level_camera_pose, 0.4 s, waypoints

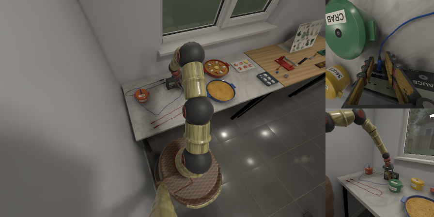R 185 843 749, 36 93 13, -86 38 -34, 30. Camera 887, 0 87 50, 100 0 0
R546711437536593513414538466030

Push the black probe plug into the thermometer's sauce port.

R542696436534593512411536471030
